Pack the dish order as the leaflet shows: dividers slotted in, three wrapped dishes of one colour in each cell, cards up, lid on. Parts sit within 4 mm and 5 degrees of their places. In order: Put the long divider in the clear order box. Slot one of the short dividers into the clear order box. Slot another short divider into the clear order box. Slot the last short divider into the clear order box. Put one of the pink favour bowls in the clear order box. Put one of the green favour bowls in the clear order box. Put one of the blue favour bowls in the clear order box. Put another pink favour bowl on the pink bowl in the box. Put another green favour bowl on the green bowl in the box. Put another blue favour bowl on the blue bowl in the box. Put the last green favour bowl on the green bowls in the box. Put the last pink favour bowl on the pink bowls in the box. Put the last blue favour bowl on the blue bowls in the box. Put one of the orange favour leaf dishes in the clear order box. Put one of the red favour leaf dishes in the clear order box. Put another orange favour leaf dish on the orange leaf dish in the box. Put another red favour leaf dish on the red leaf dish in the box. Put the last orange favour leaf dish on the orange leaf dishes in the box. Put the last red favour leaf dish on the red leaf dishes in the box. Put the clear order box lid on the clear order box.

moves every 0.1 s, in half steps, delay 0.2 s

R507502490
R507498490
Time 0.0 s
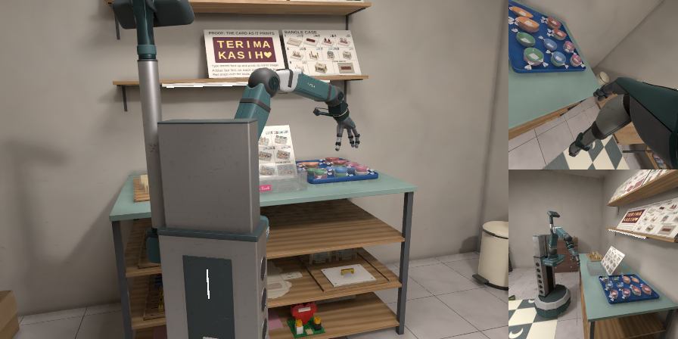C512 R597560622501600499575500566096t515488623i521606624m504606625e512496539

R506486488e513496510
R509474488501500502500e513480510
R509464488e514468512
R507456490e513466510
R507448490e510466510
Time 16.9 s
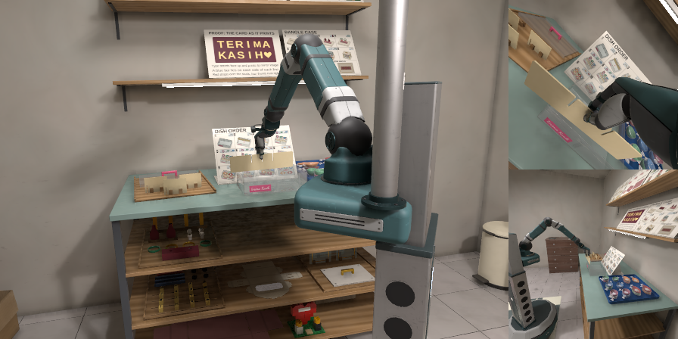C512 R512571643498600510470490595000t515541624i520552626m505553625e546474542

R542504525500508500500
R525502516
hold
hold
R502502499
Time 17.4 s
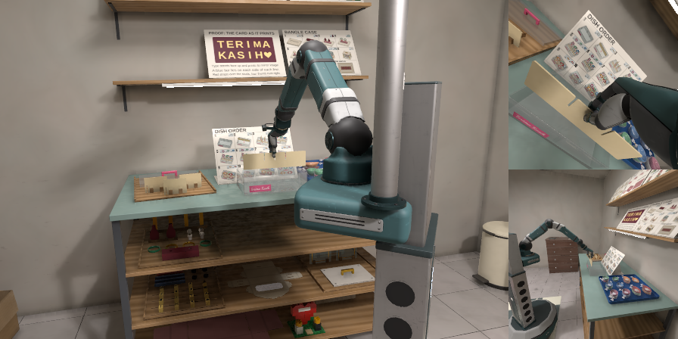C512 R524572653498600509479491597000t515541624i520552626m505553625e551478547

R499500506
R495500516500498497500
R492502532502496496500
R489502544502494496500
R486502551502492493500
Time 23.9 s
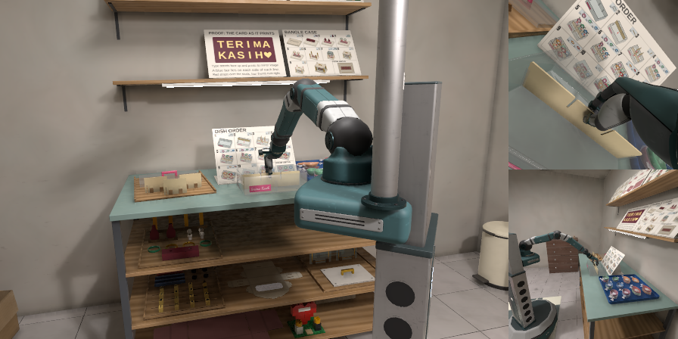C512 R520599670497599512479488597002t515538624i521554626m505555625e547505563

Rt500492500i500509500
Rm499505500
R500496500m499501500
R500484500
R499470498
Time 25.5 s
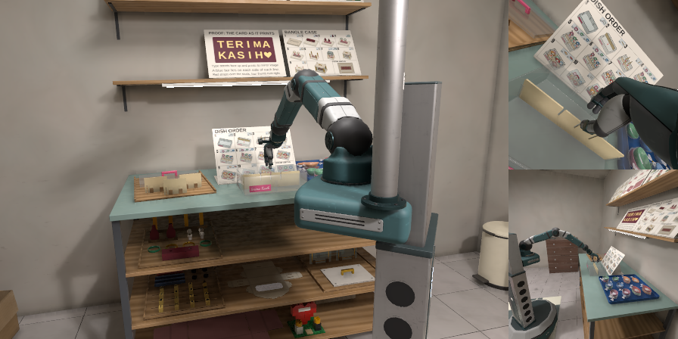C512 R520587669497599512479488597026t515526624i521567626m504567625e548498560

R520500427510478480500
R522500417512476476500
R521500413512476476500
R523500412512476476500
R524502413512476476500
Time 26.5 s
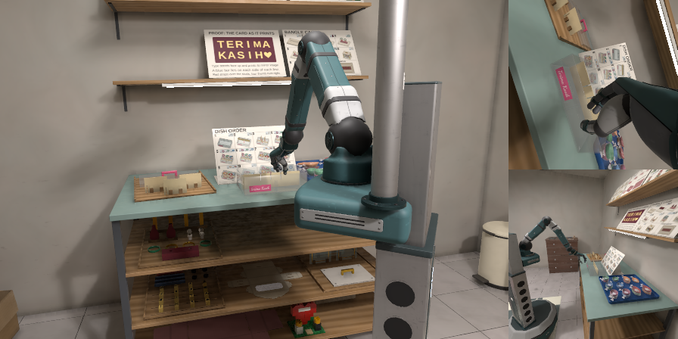C512 R532586629524589539438483576026t515526624i521567626m504567625e551472541

R522504427510482477500
R519504445508488484500
R513502465504492489500
R505504484
R502504496
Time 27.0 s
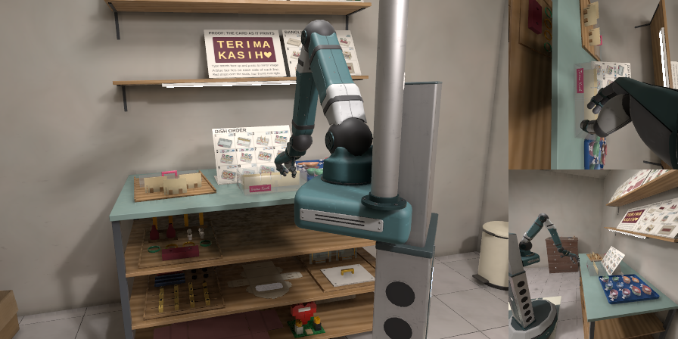C512 R538585612533579552425489565026t515526624i521567626m504567625e553465533

R501502502500500500500
hold
B501500501
B505500506
B513500515
B523500524
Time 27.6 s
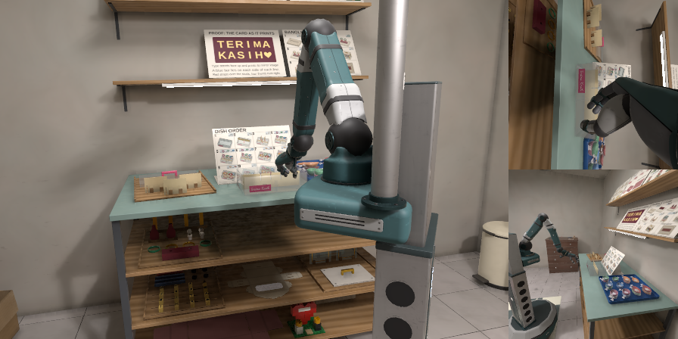C512 R538585610534578553423490563026t515526624i521567626m504567625e553465532

R497504500 B532501530
R497504500 B539501538
B546501547
B552502555
B558502564
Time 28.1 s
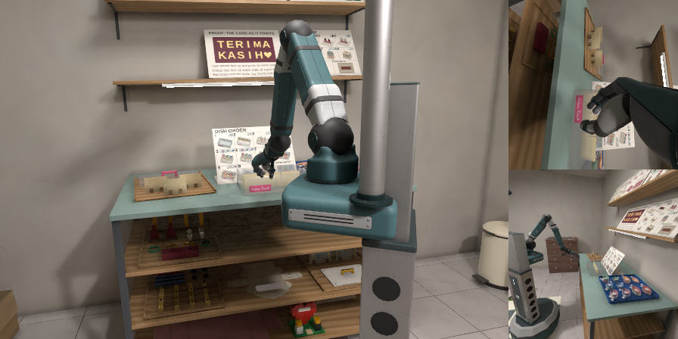C512 R514585609528578556417490555026t515526624i521567626m504567625e534465535

R497502500 B562503569
B565503574
B566503577
B566504579
B565504579
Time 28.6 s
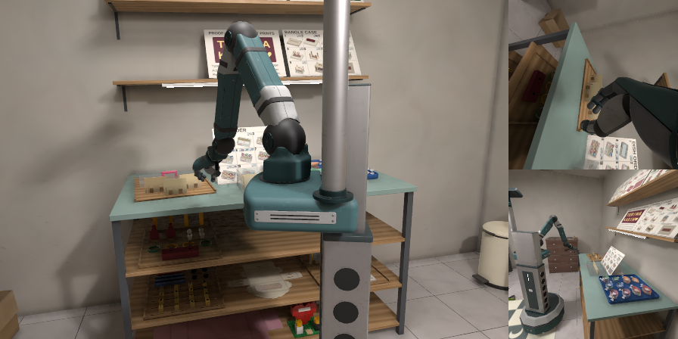C512 R449586599512578562405490531026t515526624i521567626m504567625e491465533

B563504575
B560503572
B556503567
B550502561
B543502553
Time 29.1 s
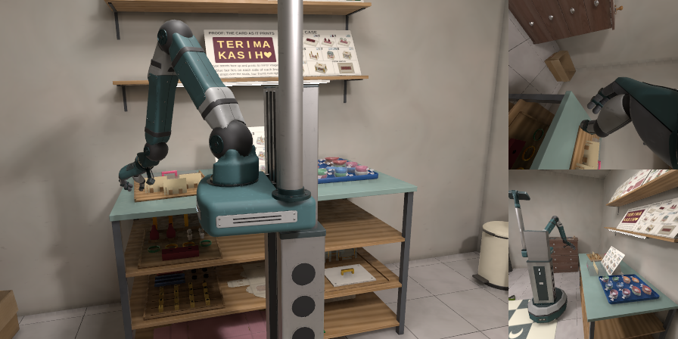C512 R387586570494578563401490503026t515526624i521567626m504567625e446465518

B536501544
B528501533
B519501523
R514492492 B509500513
R525486493 B503500502
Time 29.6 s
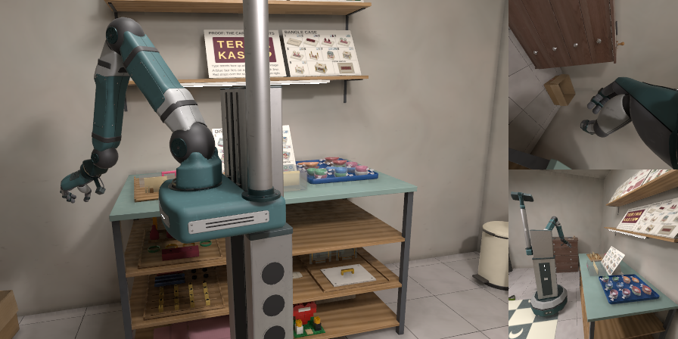C512 R352587544483578560402491485026t515526624i521567626m504567625e421464503

B503500494
B506500488
B512500478
B518500469
B522499460
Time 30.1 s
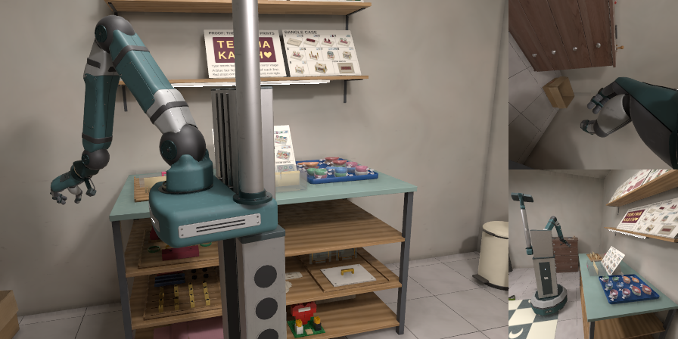C512 R348586541483578561402491485026t515526624i521567626m504567625e418464501

R507504515 B526499452
B529499447
B532498441
B536498434
R510502513 B539497430
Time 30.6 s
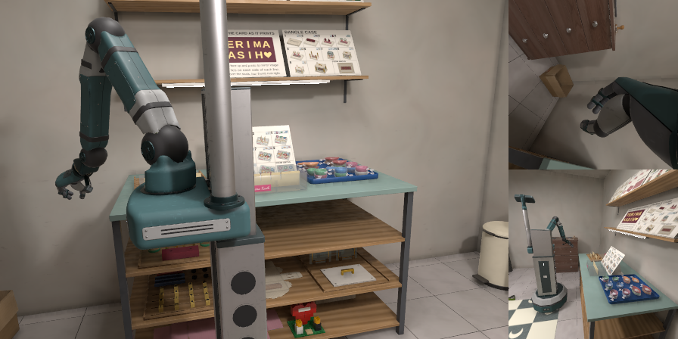C512 R347586555492578563400490500026t515526624i521567626m504567625e410464506

B541497427
B543497423
B544496421
R513502510 B545496418
B547496418
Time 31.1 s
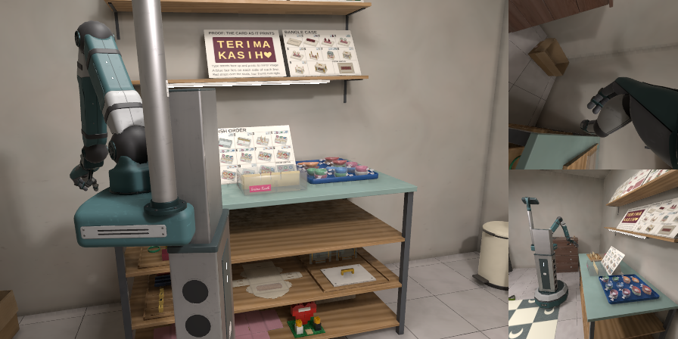C512 R349585578507578563403490523026t515526624i521567626m504567625e398464517

B548496417
B548496416
B547496417
B546496418
B545496420
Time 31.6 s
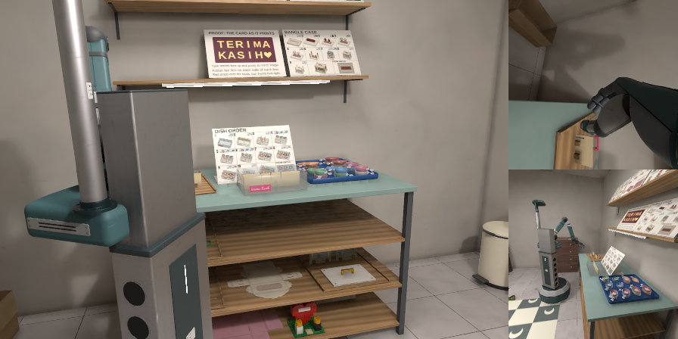C512 R362586611528577557417491554026t515526624i521567626m504567625e387464534

B544496424
B542496428
R516502501 B539496432
B537497437
B534497443
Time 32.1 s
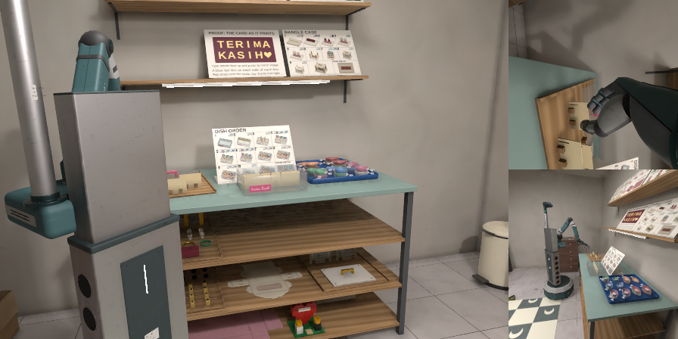C512 R381586634544577546437491577026t515526624i521567626m504567625e383464553

B530497448
B527497454
B524498462
R512502496 B519498471
B515498476
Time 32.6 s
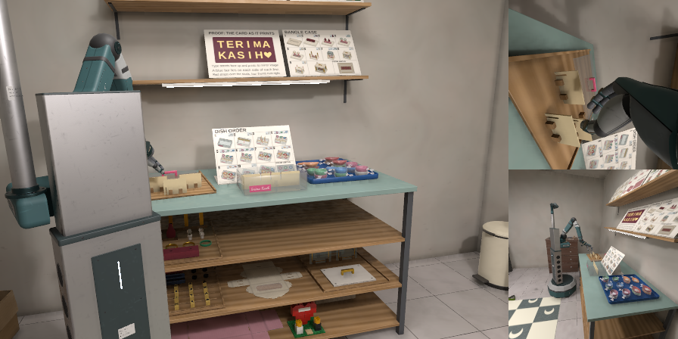C512 R400586646553578535455490589026t515526624i521567626m504567625e384464568

B511498482
R514500495 B506498490
hold
hold
hold
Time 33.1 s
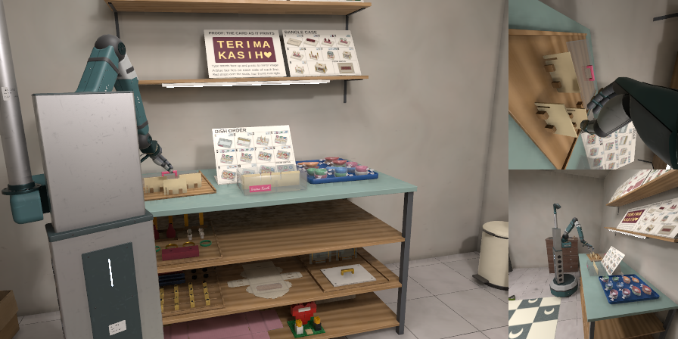C512 R407586650555578531463490592026t515526624i521567626m504567625e384464574

B500500500
R518508497502500499500
R528518494502500496500
R540528492501500492500
R547534492501500489500
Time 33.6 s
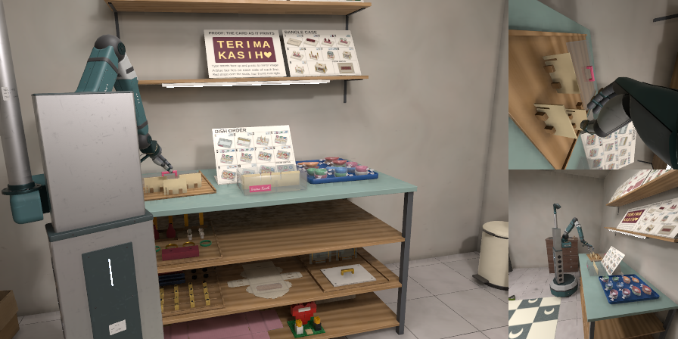C512 R406586650555577531462490592026t515526624i521567626m504567625e384464574

R540538492503500490500
R528538494
R518536494502500499500
R514532495
R511522494
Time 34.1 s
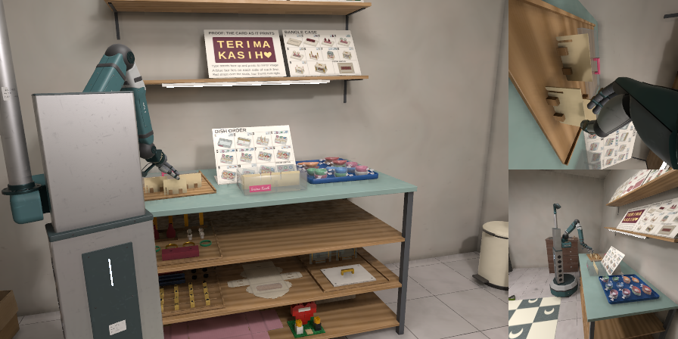C512 R414594650561572532462492592026t515526624i521567626m504567625e389471582

hold
hold
Ri500498500m500499500
Rt500504500i500494500m500495500
Rm500495500
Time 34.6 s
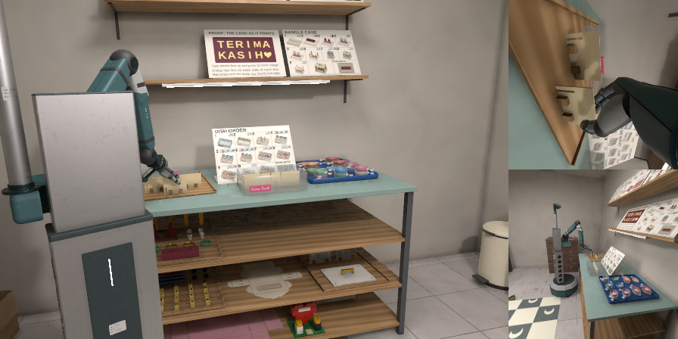C512 R414599649562572532462492592026t515526624i521567626m504567625e390475586

Rt500504500i500494500m500495500
Rt500504501i500494500m500495500
Ri500494500m500495500
Rt500504500i500493500m500494500
Rt500507500i500493500m500494500
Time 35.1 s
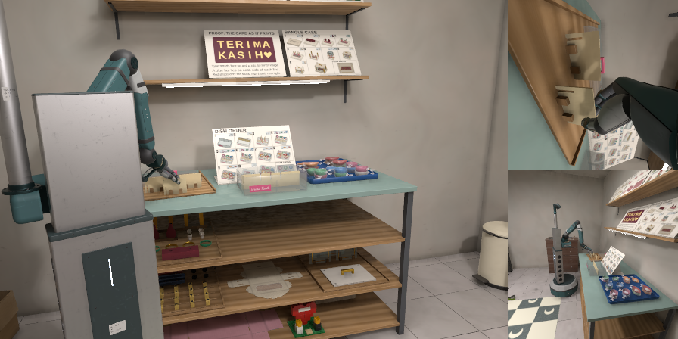C512 R414599649561572532462492592014t515531624i521559626m504560626e390475586

Rm500494499
Rt500506499
Rt500503499i500496499m500499500
Rt501514495i499489496m501496498
Rt503524490i498482492m501492496
Rt504530485i498478489m501490494
Rm500491495
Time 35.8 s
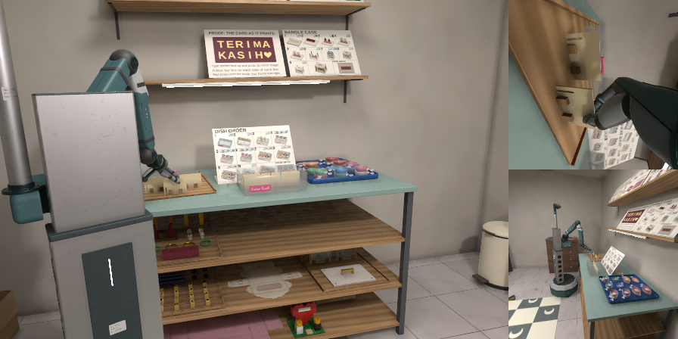C512 R414599650561572532462492592000t515538625i521552626m504553626e390475586

Rt503529486
hold
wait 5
R512496496
R512478496
R509456495
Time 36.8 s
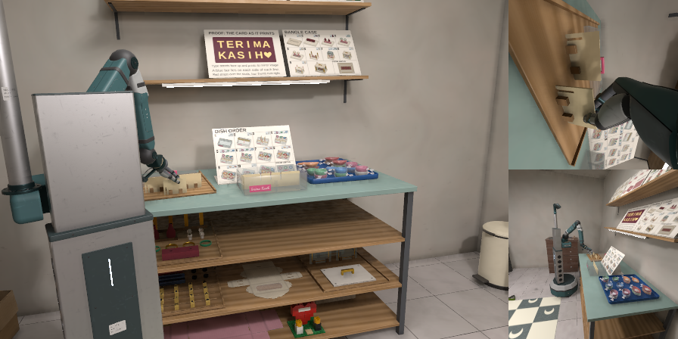C512 R414599650561572532462492592000t515539624i521551626m503551625e390475586

R509432495
R509418495
R505412496500498500500
R490416497500494500500
R456442499500488500500
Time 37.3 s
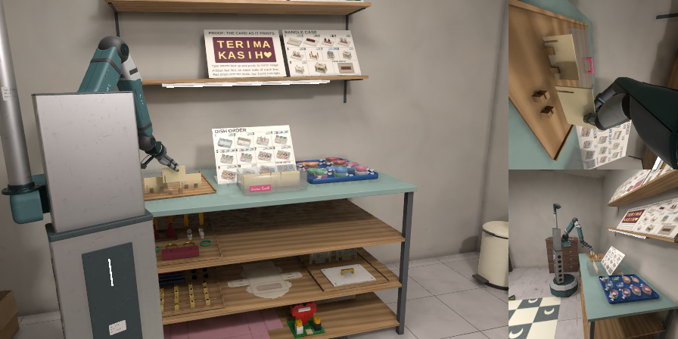C512 R414582650561572532462491592000t515539624i521551626m503551625e387465574

R424472503500480500500
R405492505498476501500
R398500508498474501500
R395504508501472502500
R394506506501472502500
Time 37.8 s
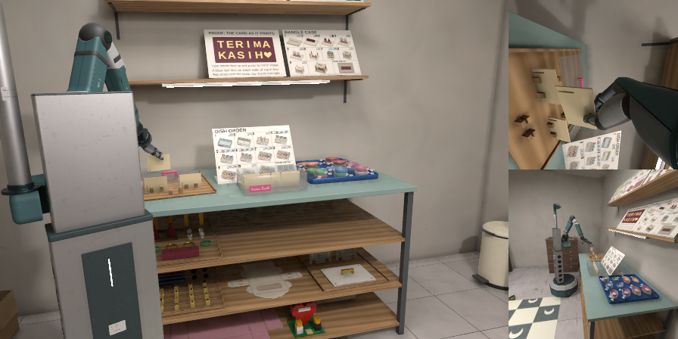C512 R394571651556572541448492585000t515539624i521551626m503551625e378456562

R391504506500472503500
R390502504500472503500
R388502503501472502500
R387504501500472500500
R388504498498472501500
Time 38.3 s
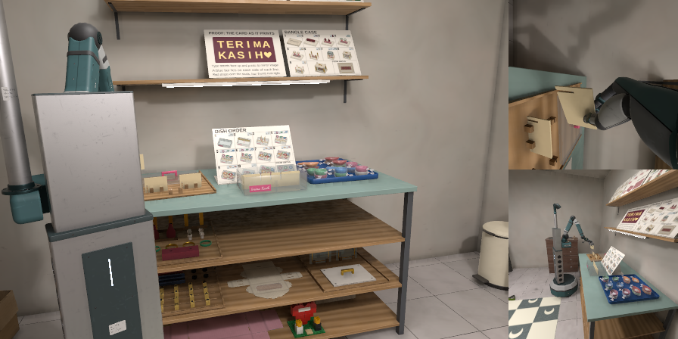C512 R365571653545572553429492570000t515539624i521551626m503551625e370456561

R386504497500474503500
R387504494501474502500
R387504491501474502500
R386504489501474502500
R386504487500474503500
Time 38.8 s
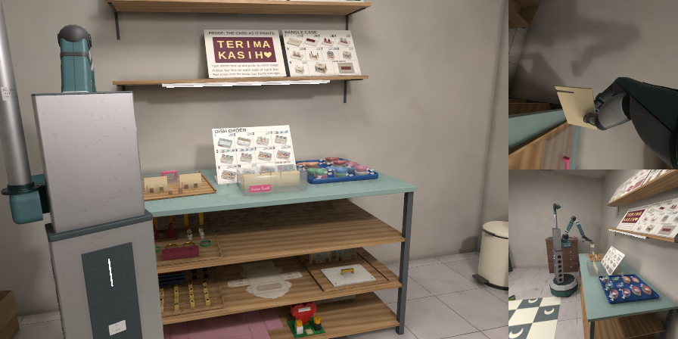C512 R337572652532572561416492553000t515539624i521551626m503551625e361457562

R387504484498476501500
R386504479498476501500
R386502479501476502500
R386504477501476502500
R389504474500478503500
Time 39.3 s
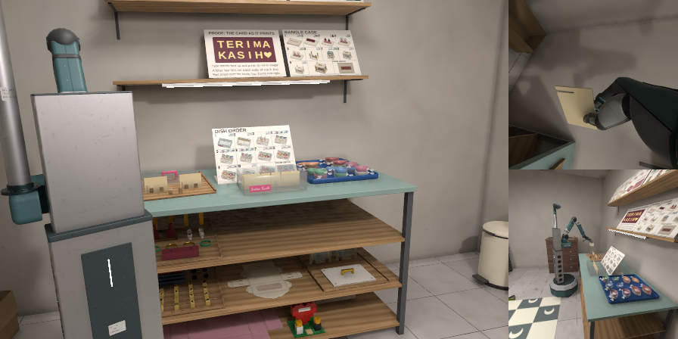C512 R304572648517572567405493531000t515539624i521551626m503551625e351459563

R391504473498478501500
R392502475498478501500
R395504472500478503500
R398504472500480503500
R402504474500480503500
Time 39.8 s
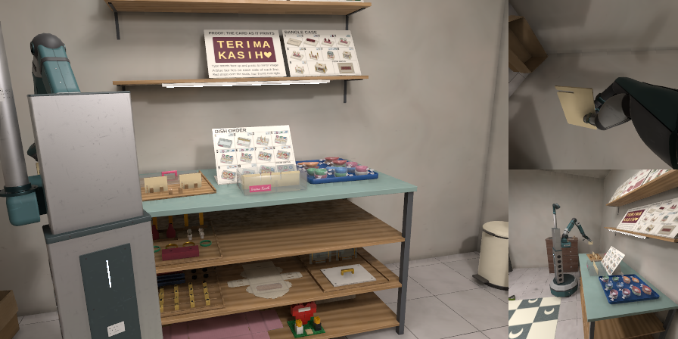C512 R273572640504572570401493512000t515539624i521551626m503551625e340463563

R405504475498480501500
R406502474498480501500
R404500470500480503500
R404502470501482502500
R402502472501482502500
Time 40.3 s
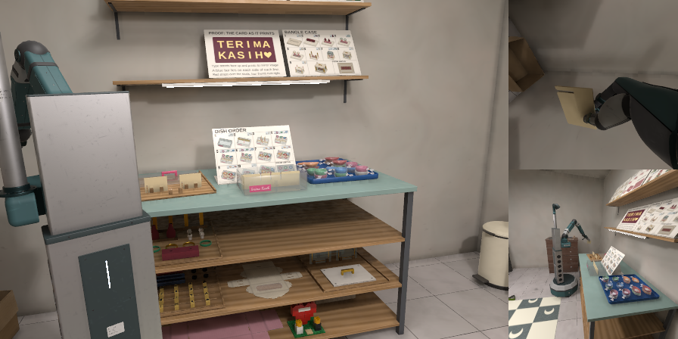C512 R246572631493572569400493497000t515539624i521551626m503551625e329469562

R404500473500482503500
R404500473498484501500
R404502473498484501500
R402502472500484503500
R402500472500486503500
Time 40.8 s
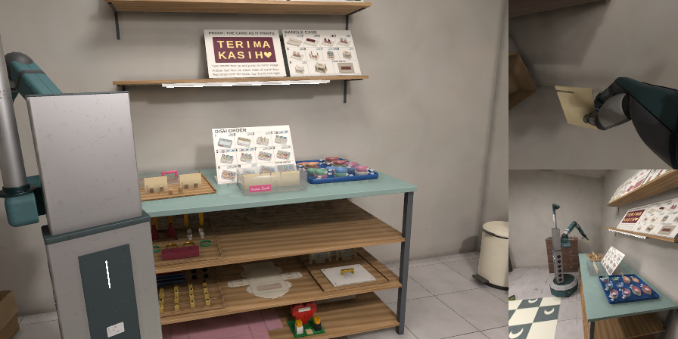C512 R215572619482571568402493481000t515539624i521551626m503551625e316478560

R408500475500486503500
R417502478501488502500
R439502486498490501500
R462500494498494501500
R487500503
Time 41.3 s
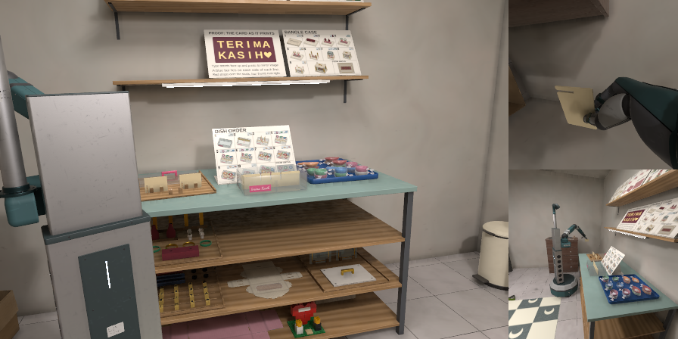C512 R189572609474571565405493470000t515539624i521551626m503551625e304491557

hold
hold
hold
hold
B498500503
B494500509
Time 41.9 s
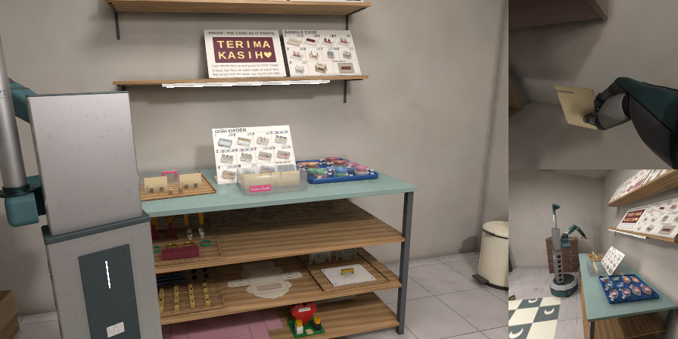C512 R185572608473571565405493469000t515539624i521551626m503551625e301495556

B489500515
B485500520
R512496509 B482500525
R509496508 B478499530
R509498511 B474499536
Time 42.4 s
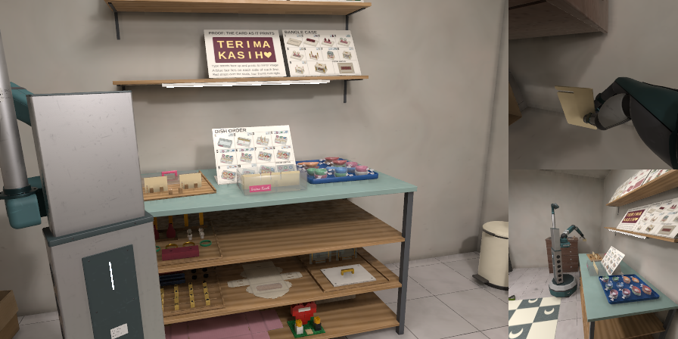C512 R183573593470571563407493464000t515539624i521551626m503551625e302495550

B471499539
B467499545
R512502516 B463498551
Rt516528487i499491495m502482490 B460498557
Rt518526490i499496498m501484493 B457498561
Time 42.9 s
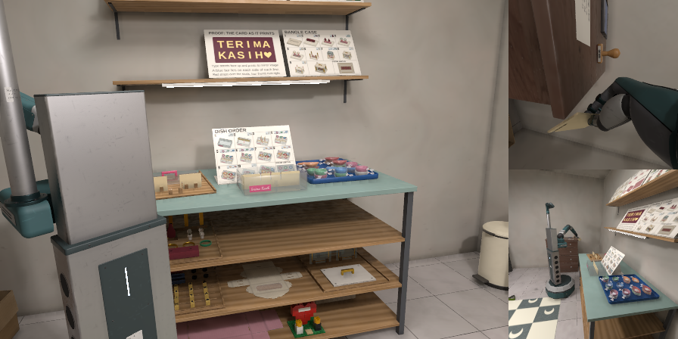C512 R182572550461571558413493451000t502541622i520539621m503558627e307495527

B454497565
R503506500498498501500 B451497570
B449497571
B447496574
Rt520522491i499495497m501484492 B445496579
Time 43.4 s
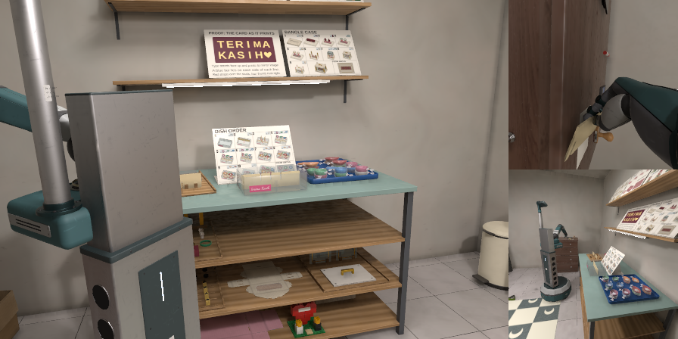C512 R196572483447571547429493430000t497546619i519535619m504557627e322495491

B443495581
B442495581
B440495583
B440495584
B440495584
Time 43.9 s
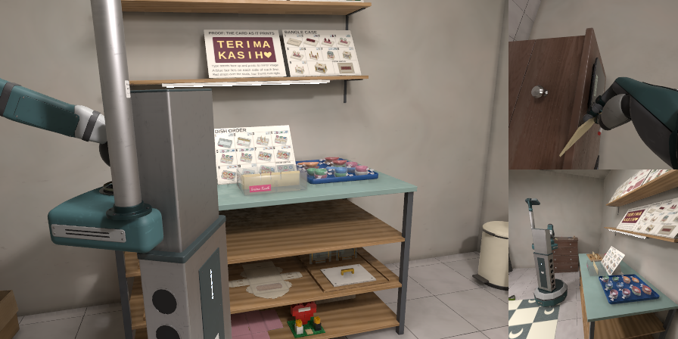C512 R233572408436571528453492412000t497549618i519534619m504555627e351494452

B440495585
B438494587
B438495585
B439495582
B440495582
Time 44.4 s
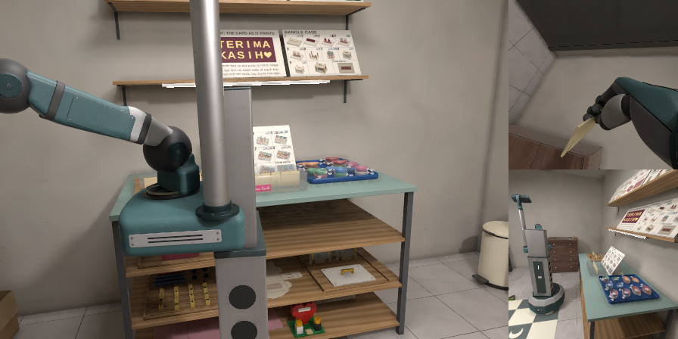C512 R297573342430571506484492402000t497550617i519535619m504555627e395495422

B441495581
B441496579
B445496577
B448496576
B450496574
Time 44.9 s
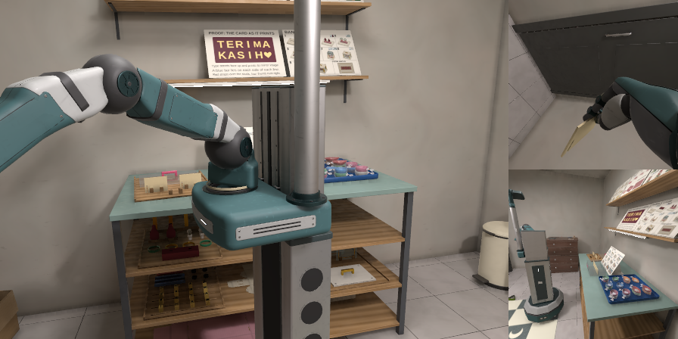C512 R369572306431571486511492401000t497550617i519535619m504555627e444497407

B452496570
B454497566
B457497562
B460497558
R500502500 B463497553
